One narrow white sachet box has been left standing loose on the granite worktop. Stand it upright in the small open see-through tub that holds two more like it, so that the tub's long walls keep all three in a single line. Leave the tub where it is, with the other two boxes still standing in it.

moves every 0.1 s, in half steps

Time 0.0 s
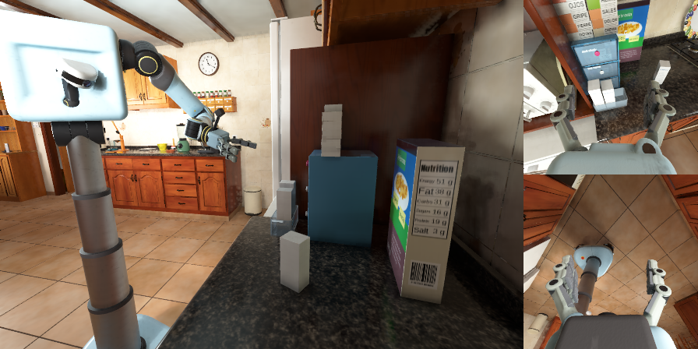C512 R352540325500600501415500448104e313509389 L488523449586533461454515412104e428491550

hold
R500506500 L500504500
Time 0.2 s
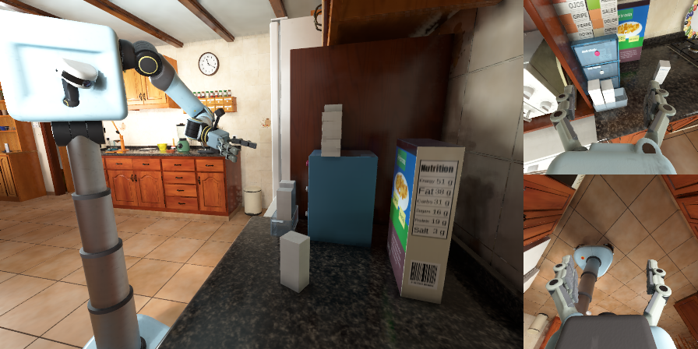C512 R352540325500600500415500448104e313509389 L488523449586533461454515412104e428491550

R500520500e500518500 L500518500e500518500
R500536500e500536500 L498536501e500536500
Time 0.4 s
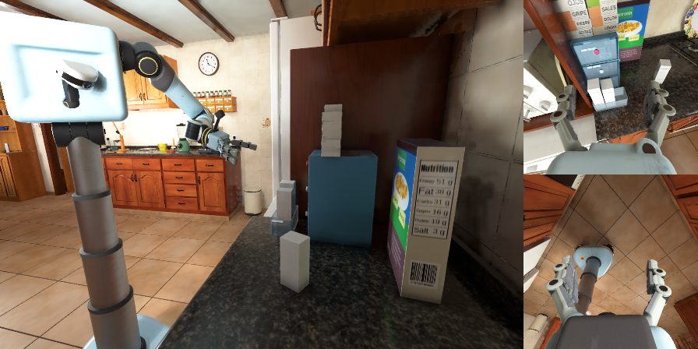C512 R352543325500600501415500448104e313510389 L488526449586533461454515412104e427493550

R498550501e498548501 L498550501e496550500
R500552500e499546503 L500552500e490552498
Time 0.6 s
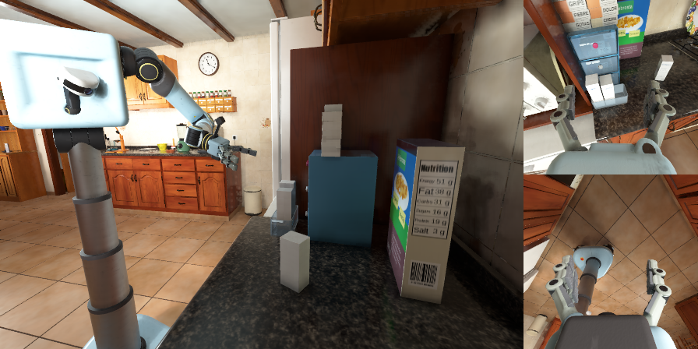C512 R352548325500600501415500448104e313515389 L488531449586533461454515412104e427498550

R500548500e499544503 L500546500e495548498
R500542500e500544500 L500542500e500542500
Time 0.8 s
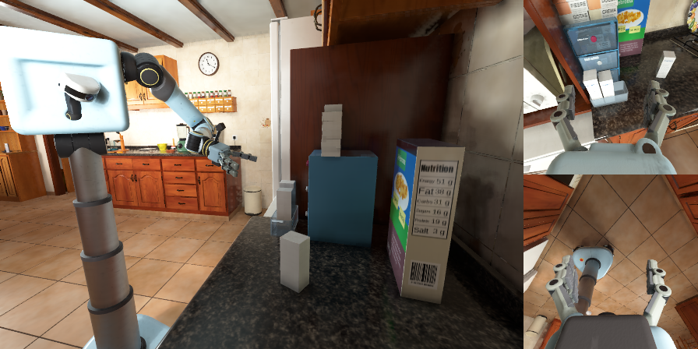C512 R352553325500600501415500448104e313519389 L488536449586533461454515412104e426503550

R500536500e500544500 L500538500e507538501
R500526500e501538497 L500528500e515528504
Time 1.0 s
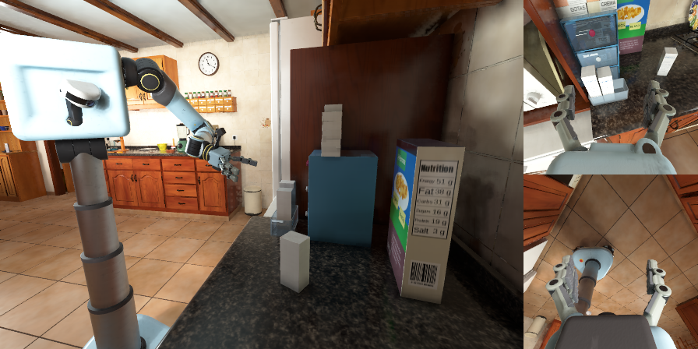C512 R352557325500600501415500448104e313524389 L488540449586533461454515412104e426507550

hold
hold
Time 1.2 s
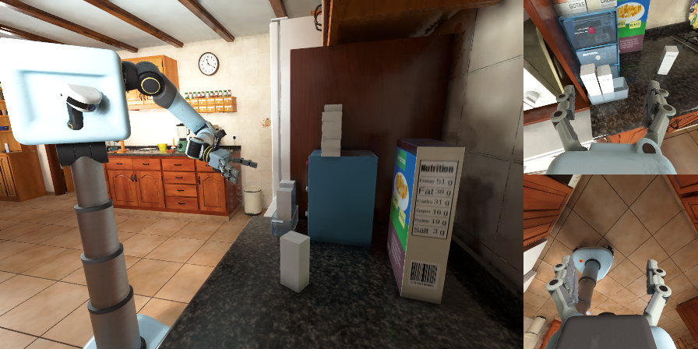C512 R353557325500600501415500448104e313527389 L488541449586533461454515412104e428509550

hold
hold
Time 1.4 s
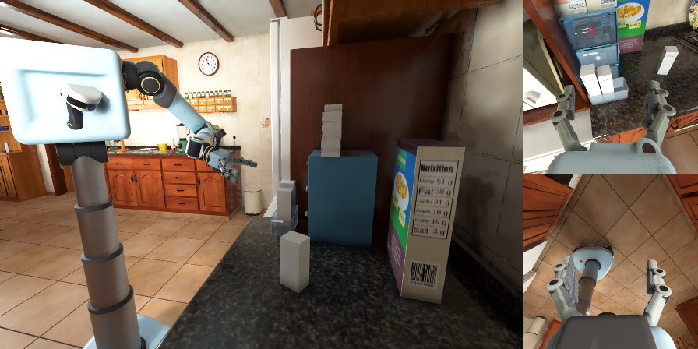C512 R352557325500600500415500448104e314526389 L488540449586533461454515412104e428509550

hold
L506500479501500502500
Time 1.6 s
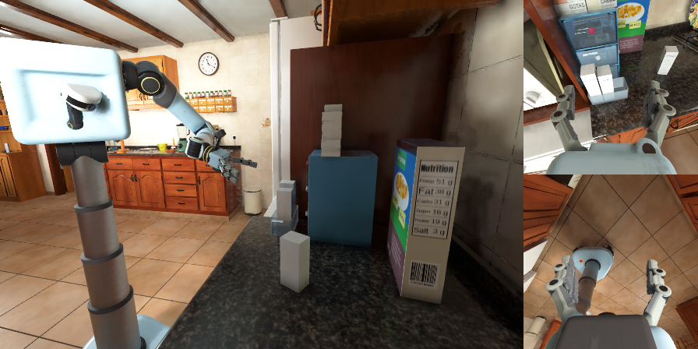C512 R353557325500600501415500448104e313526389 L488541449586533461454515412104e428509550

L512502456502502504500
L518502427502504508500
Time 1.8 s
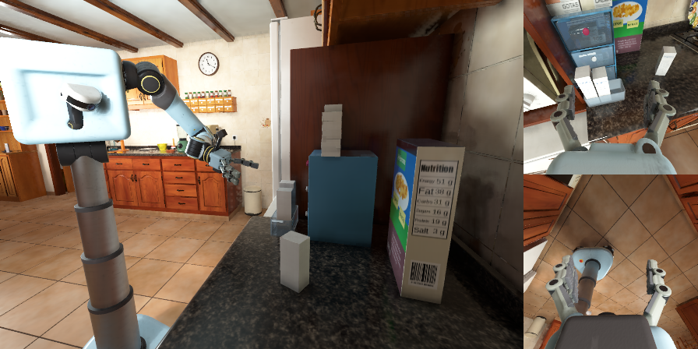C512 R352557325500600500415500448104e314526389 L489541443585535461453515413104e426514546

R500500500 L522506407504506513500
L525506392504508518500
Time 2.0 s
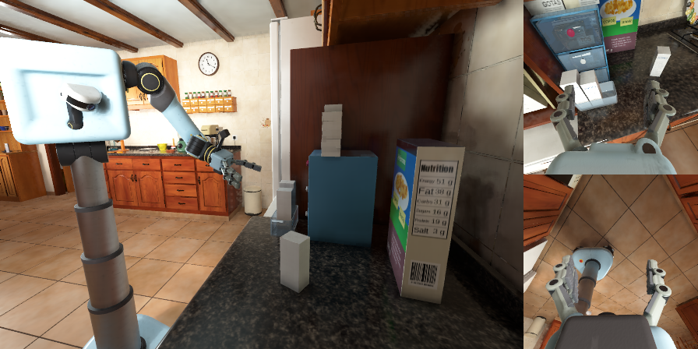C512 R352557325500600500415500448104e314526389 L492542433582540460451514414104e423523536

L526506389505510520500
L526508389505510520500
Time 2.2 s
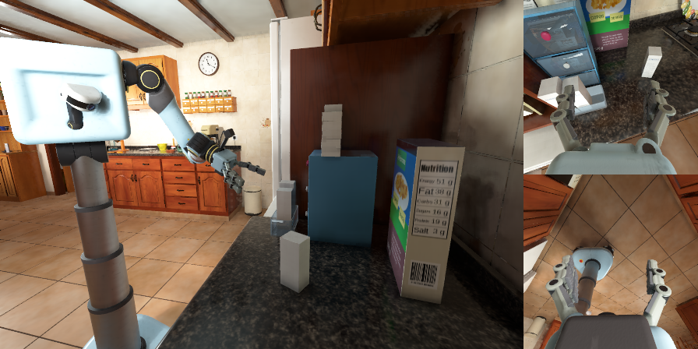C512 R353557325500600500415500448104e314526389 L494542422578546458448512416104e422530523

L526510389505510520500
L528512388506510522500
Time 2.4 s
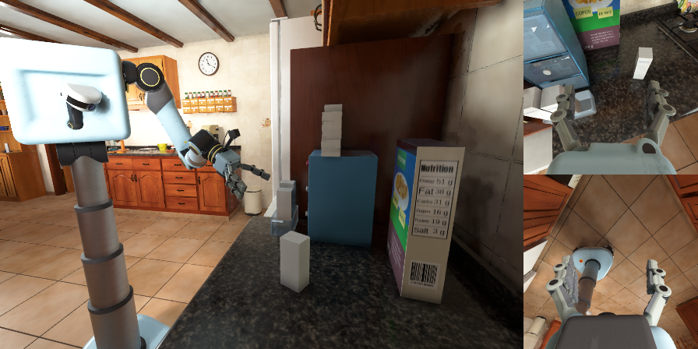C512 R353557325500600500415500448104e314526389 L497544410573552457444510418104e422534508

L529512390506510522500
L529516390507512523500
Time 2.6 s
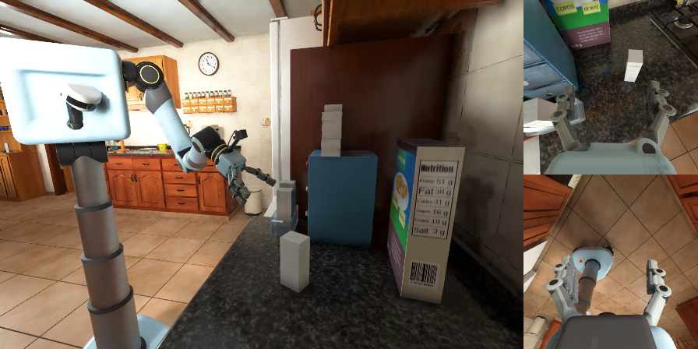C512 R353557325500600500415500448104e314526389 L500545399568559456441508420104e424535494

L531522394507512523500
L532528402506512526500
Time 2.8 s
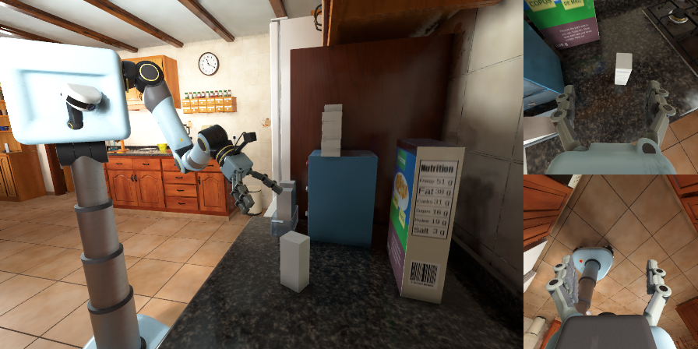C512 R353557325500600500415500448104e314526389 L503548388561566455437505422104e427533482

L533532413506512526500
L527530438504508518500
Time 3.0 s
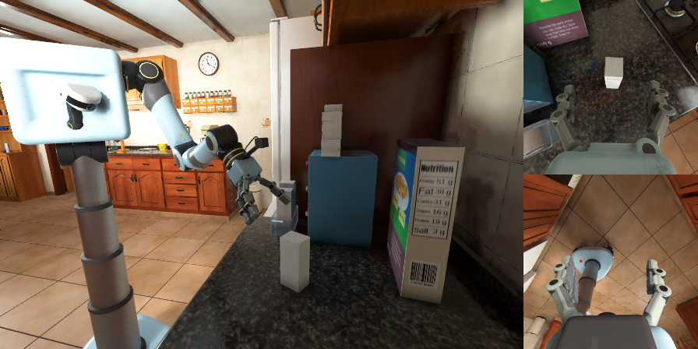C512 R353557325500600500415500448104e314526389 L506551379553572454434501425104e430529471

L520524464503504510500
L511514486
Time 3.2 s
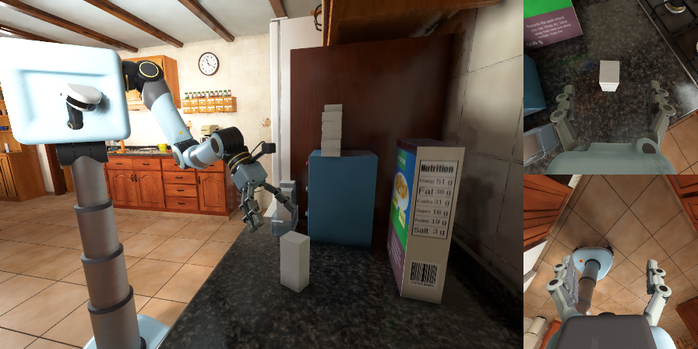C512 R353557325500600500415500448104e314526389 L508553376551573455433500425104e432526466

hold
L500502504
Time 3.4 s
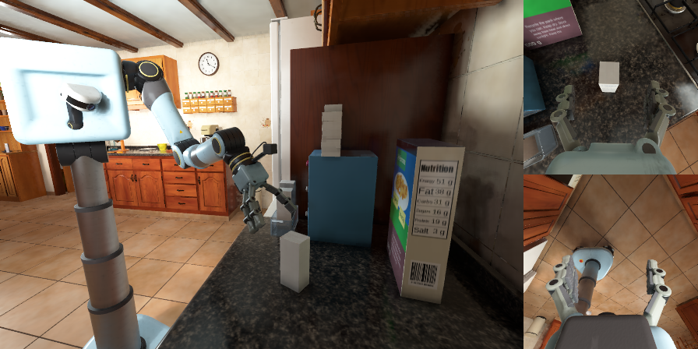C512 R353557325500600501415500448104e314526389 L508553376551573455433500425104e433525465

hold
L503502501500500500462
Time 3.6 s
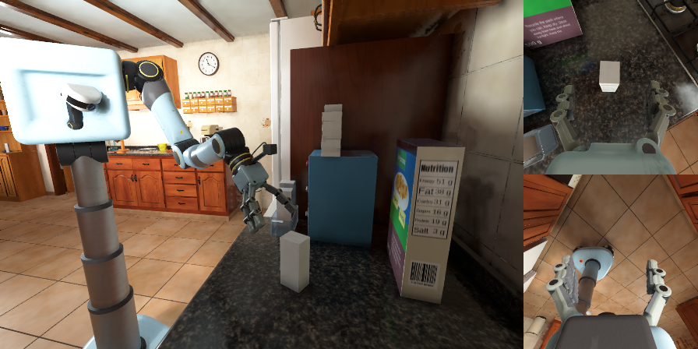C512 R353557325500600501415500448104e314526389 L508554376551573454433500425104e433526465

L510512493
L520526486
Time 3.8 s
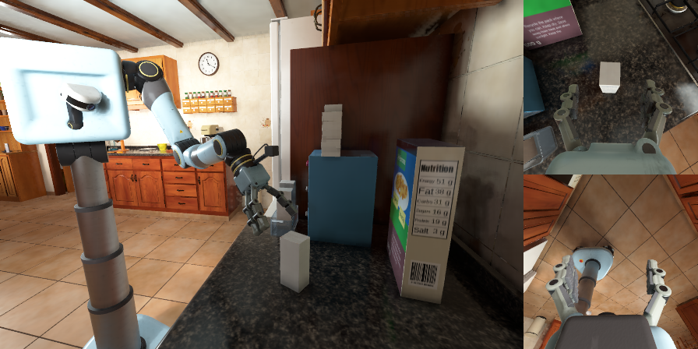C512 R352557325500600501415500448104e314526389 L510555375551573455433500426089e433525465

L529542477
L534550474
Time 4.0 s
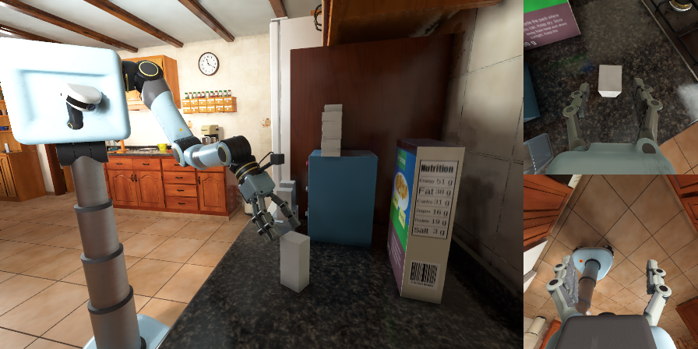C512 R353557325500600500415500448104e314526389 L513560372550573455433500425066e434523462

L532546475
L525536479499500498490
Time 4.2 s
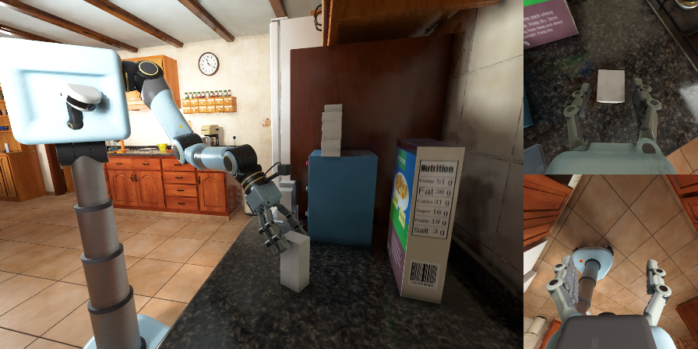C512 R353557325500600500415500448104e314526389 L516565370551573455433500425066e436520458

L517524485
L511516490500500500500
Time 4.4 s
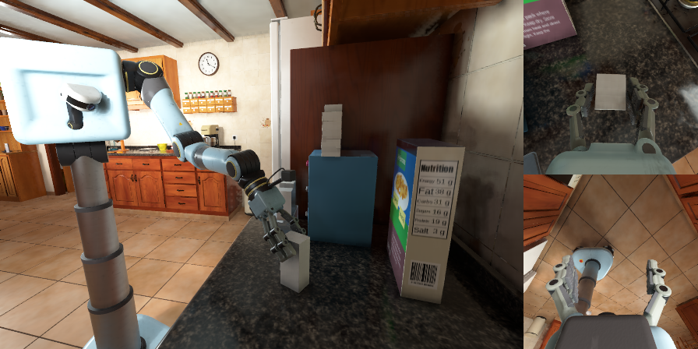C512 R353557325500600500415500448104e314526389 L518567368551573455434500425056e437518455

L505508496
hold
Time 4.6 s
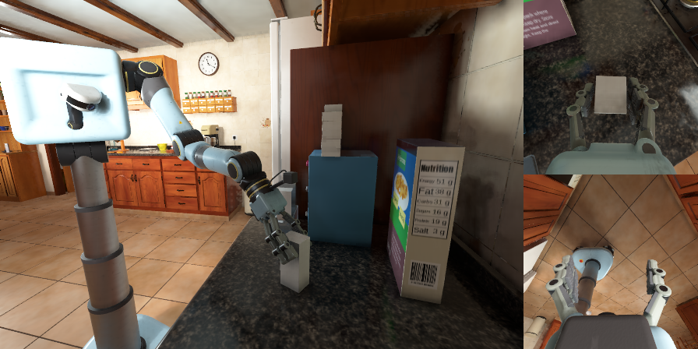C512 R353557325500600501415500448104e314526389 L519568368551573455434500425056e437517454

hold
L498498501500500500476
hold
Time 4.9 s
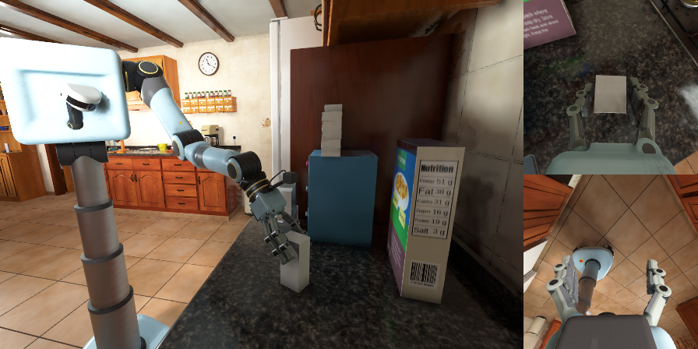C512 R353557325500600501415500448104e314526389 L518568368551573455434500425056e437517454

L500500500
hold
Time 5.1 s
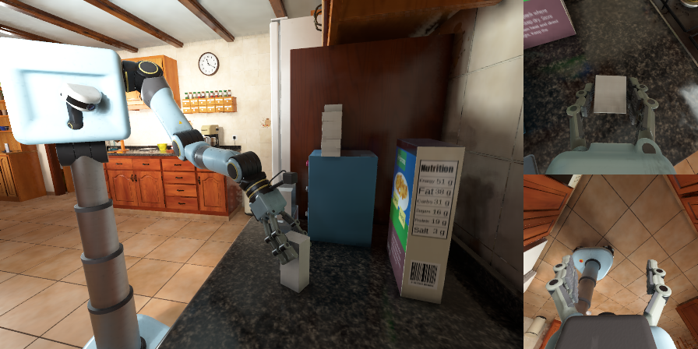C512 R353557325500600501415500448104e314526389 L518568368551573455434500425052e437517454

hold
hold
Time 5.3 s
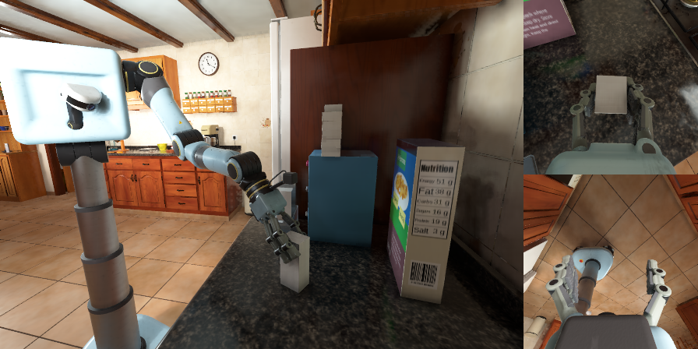C512 R353557325500600501415500448104e314526389 L518568368551573455434500425041e437517454

hold
hold
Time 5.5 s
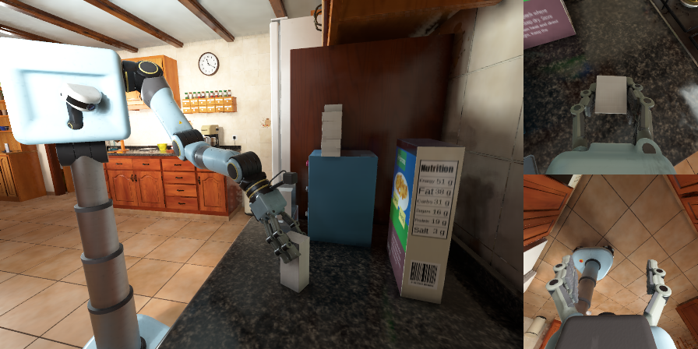C512 R353557325500600501415500448104e314526389 L518568368551573455434500425040e437517454

hold
hold
L498478505
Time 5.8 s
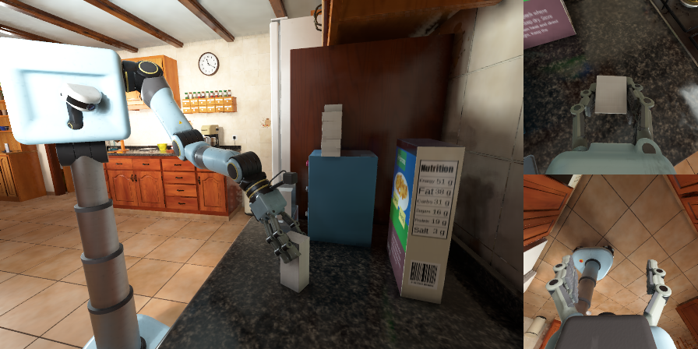C512 R353557325500600501415500448104e314526389 L518568368551573455434500425040e437517454

L493458512
L481440534500498500500
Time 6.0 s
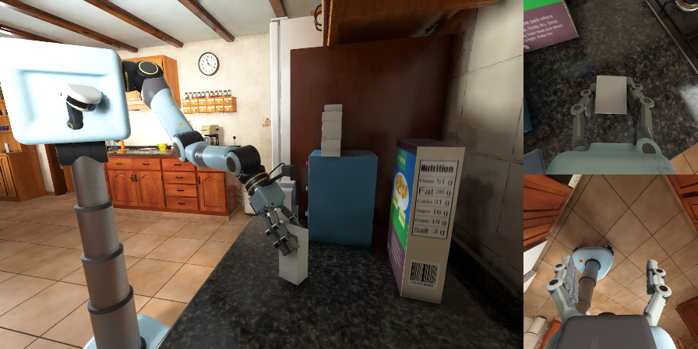C512 R353557325500600501415500448104e314526389 L517563369551573455434500425040e437518456

L465438557500496500500
L454452578500494500500
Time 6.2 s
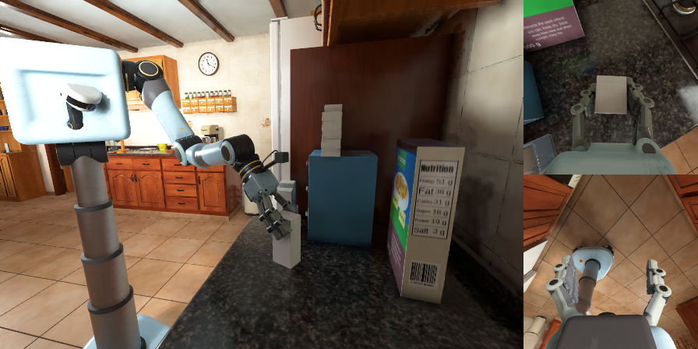C512 R353557325500600501415500448104e314526389 L513556376552573455435500424040e435522462

L445476589
L443506592500496500500
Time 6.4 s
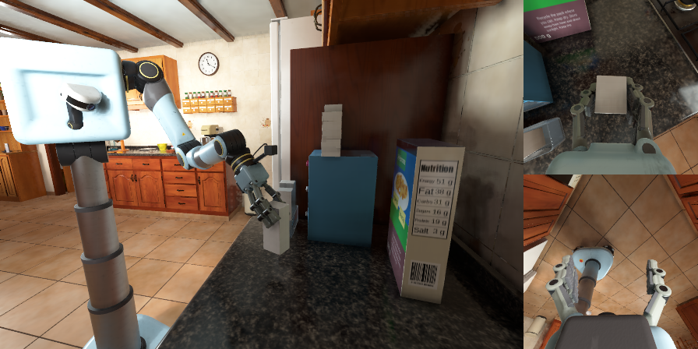C512 R353557325500600501415500448104e314526389 L508555385552573456436500423040e433527472

L446530586500496500500
L458548569500496500500
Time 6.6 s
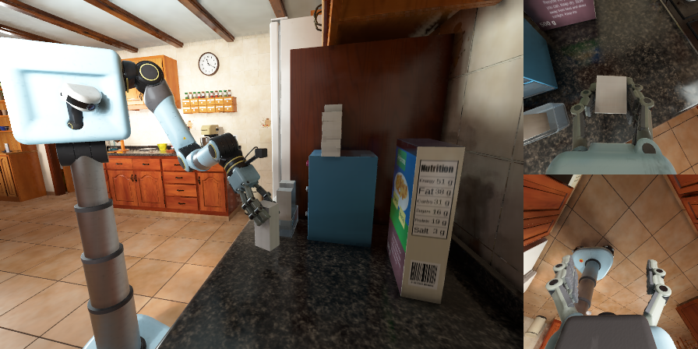C512 R353557325500600501415500448104e314526389 L503559394553573457437500422040e430531482

L472556547
L485550525
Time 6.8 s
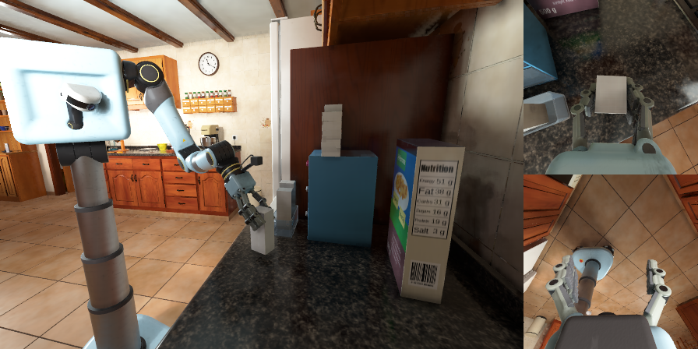C512 R352557325500600501415500448104e314526389 L500565398553573457437500422040e427533488

L492536511
L496516502
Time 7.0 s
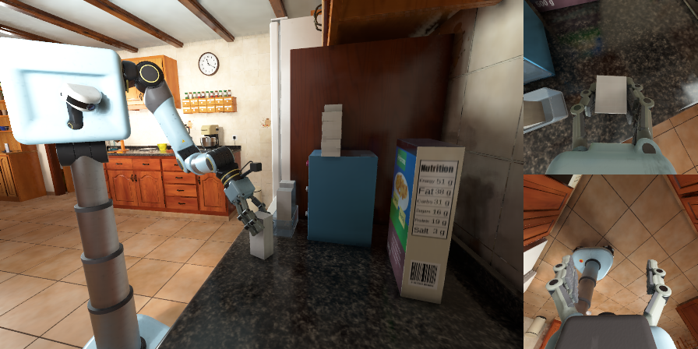C512 R353557325500600501415500448104e314526389 L500568398553573457437500422040e426534490

L498504501
hold
hold
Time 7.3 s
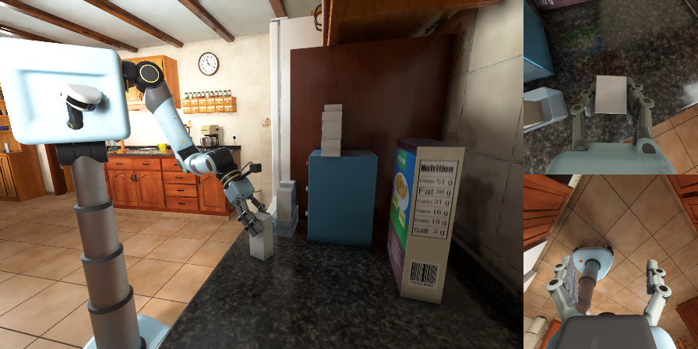C512 R353557325500600501415500448104e314526389 L500568398553573457437500422040e426534490

L500500500500500500526
hold
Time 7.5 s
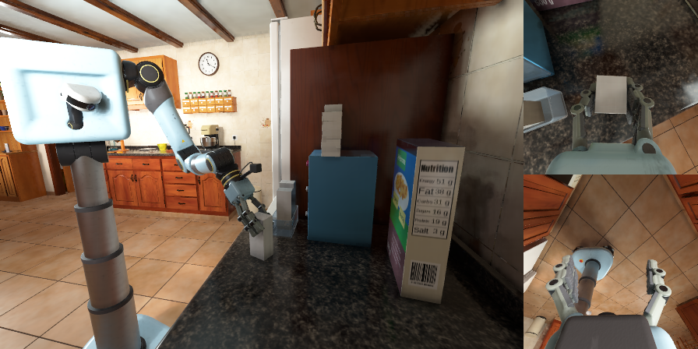C512 R353557325500600501415500448104e314526389 L500568398553573457437500422043e426534490

hold
hold
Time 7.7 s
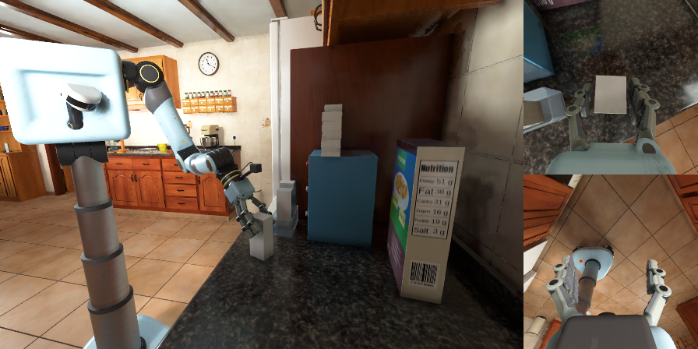C512 R353557325500600501415500448104e314526389 L500568398553573457437500422066e426534490

hold
hold
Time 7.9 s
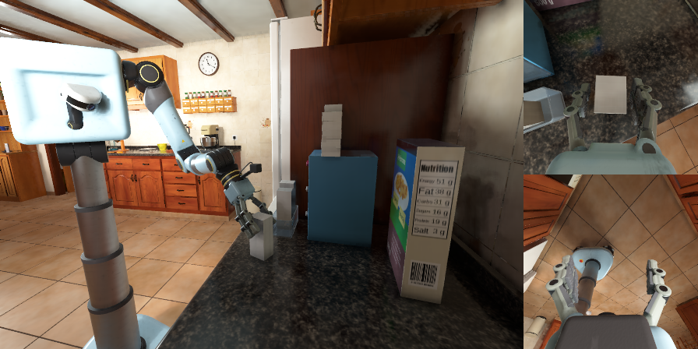C512 R353557325500600501415500448104e314526389 L500568398553573457437500422066e426534490

L494492505500498500538
L486478511500494500500
